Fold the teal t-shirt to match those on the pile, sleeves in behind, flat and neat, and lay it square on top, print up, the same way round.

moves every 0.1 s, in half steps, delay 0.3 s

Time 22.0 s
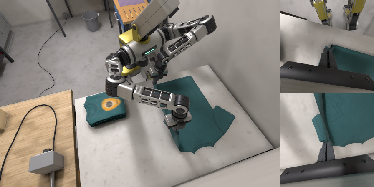C556 R544684322504599488596500529002e474629352 L521702410479598494593521528003e592620445

R551506515493500499500 L516500506495500512500
R548510515494498498500 L515502505495500512500e526512528
R546512514494500498500 L515504505496500510500
R544514514493500496500 L515504505496500510500
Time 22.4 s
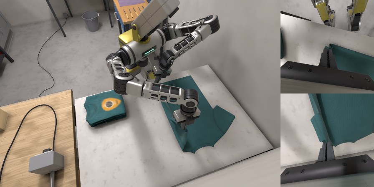C556 R554684325505598482596500529002e483629355 L524701411471595491591530528003e599623451

R544520514494500498500 L515506505498500509500
R540524511494500498500 L513508503498500509500
R536526510494500498500 L510508504498500509500
R533528510496500499500 L510508504498500509500
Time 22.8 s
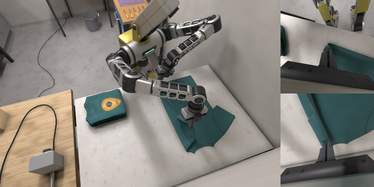C556 R564687328507597478596500529002e491631357 L527702413464593489589538527003e605627457

R531528511496500499500 L510510504498500509500
R529530509496500499500 L510512504499500507500
R523530507496500499500 L509510502498500506500
R522530506 L506510502
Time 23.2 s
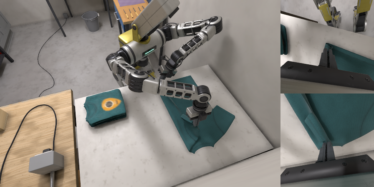C556 R572692330508596475596500529002e498635360 L530703413458590487586544526003e609631461

R519530506498500499500 L506512502499500504500
R517530504 L506512502
R513530503497498500500 L504510501
R512526505 L504510501499500502500
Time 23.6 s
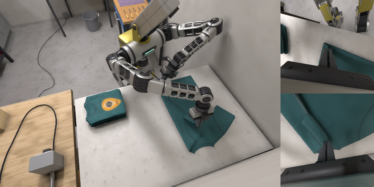C556 R577699332508596472596500529002e503639362 L531706414455588486584547525003e611635463

R509526505498500499500 L503510500
R509524502 L503508500500500503500
R506522500 L502508501
R504520501 L502508501
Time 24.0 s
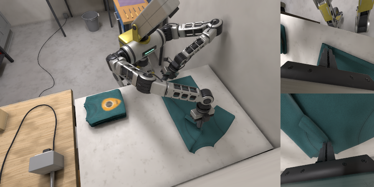C556 R580705333508595471596501529002e505642363 L532708414453587486584549525003e612637464

R502512501e505498504
hold
hold
hold
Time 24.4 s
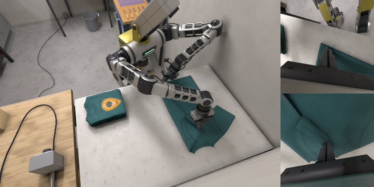C556 R581709333509595471596500529002e507644363 L533710414452587486583550525003e613638464

hold
hold
R496500499 L496498499500500497500
R490498496 L491496498501500493500
R488496495498500499500 L490496496502500491500
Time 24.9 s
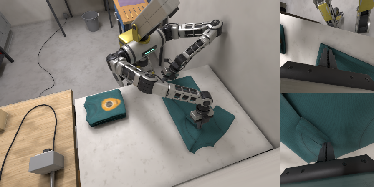C556 R581709333509595471596500529002e507643363 L533710414453587486583550525003e613638464

R491498498498500499510 L491498498502500491510
R498496499 L498498499502500494509
R507494501500500500512 L504496501501500496515
R512494505 L510492504502500494500
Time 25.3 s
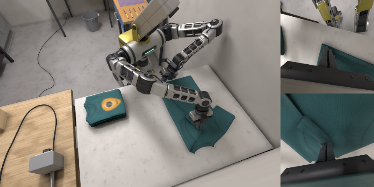C556 R579709333509595470596500529012e504642362 L531709414458590487586544526009e609634460

R513492506502500501510 L515490505502500491511
R515486505 L517486504504500490500
R519482506 L519482503503500487500
R517476504 L518474500505500485500
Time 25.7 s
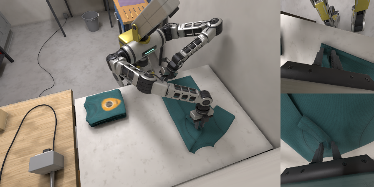C556 R581707333509595471596500529034e506642363 L533708414462592488588540526034e609632460

R516468503 L518468497506500484500e482464500
R510460501 L518462492507500480500
R504456498 L516456488507500477500
R494454492 L511454481507500477500
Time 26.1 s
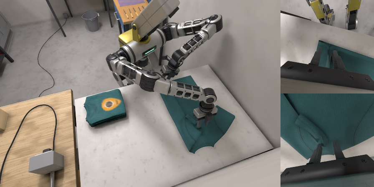C556 R585702334509595471596500529034e510642367 L537702414472596491591529528034e606626461

R486454485 L508454475506500478500
R477458480 L505460473507500480500
R476464482 L504468474507500482500
R484480488 L500480484504500490500
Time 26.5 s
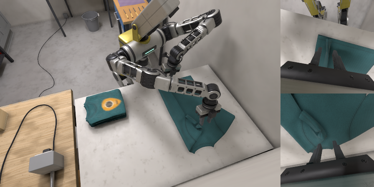C556 R584693333509595471596500529034e509638367 L540693410488599496595512529034e599618457

hold
hold
hold
hold
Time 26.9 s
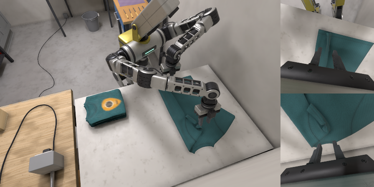C556 R580688330509595471596500529034e506635366 L540688407497600499596504529034e594615454

R490506502503514497503 L500508506501500498508
R479512506508528494507 L498516511501500498516
R475514505511534494500 L495520515
R476516506511534494500 L495518515500500497506e494494500
R479516506511534494500 L495518515e493494499
